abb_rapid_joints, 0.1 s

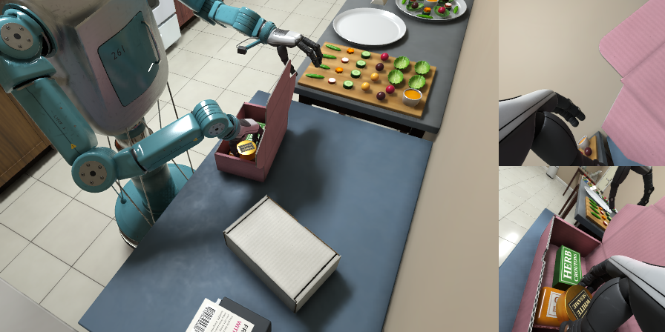R joints 41 21 -46 95 48 -69 -14, 482 -46 52, 0 0 -100, 50 87 0, 51, tips 16 12 124, 21 78 125, 4 79 125. L joints 25 38 -31 116 -3 -45 49, 579 198 183, 62 -14 -77, -77 9 -64, 70, tips 15 -4 125, 21 -90 126, 4 -89 126. Torso joints 325. Base. Camera 763 -639 790, -26 57 -78, 93 36 -5
T_ROB_R: MoveAbsJ [41.0,21.2,-45.8,95.4,48.3,-68.7,-14.2], vmax, fine, tool0;
T_ROB_R: g_MoveTo 50.8;
T_ROB_R: Set_thumb [15.9,12.5,124.3];
T_ROB_R: Set_index [21.3,78.1,125.4];
T_ROB_R: Set_middle [3.6,78.6,125.4];
T_ROB_L: MoveAbsJ [25.5,37.9,-30.8,116.0,-2.8,-44.5,49.0], vmax, fine, tool0;
T_ROB_L: g_MoveTo 70.2;
T_ROB_L: Set_thumb [15.2,-4.1,124.6];
T_ROB_L: Set_index [21.0,-89.7,126.0];
T_ROB_L: Set_middle [3.9,-89.1,125.6];
Set_torso [324.8];
Set_base [0.0,0.0,0.0];

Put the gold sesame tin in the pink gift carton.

T_ROB_R: g_MoveTo 49.5;
T_ROB_R: Set_thumb [15.4,11.9,124.3];
T_ROB_R: Set_index [21.3,78.2,125.4];
T_ROB_R: Set_middle [3.6,79.1,125.9];
T_ROB_L: g_MoveTo 51.6;
T_ROB_L: Set_thumb [15.2,-14.9,124.6];
T_ROB_L: Set_index [21.0,-81.0,126.0];
T_ROB_L: Set_middle [3.9,-77.7,125.6];
Set_base [0.1,0.0,0.0];
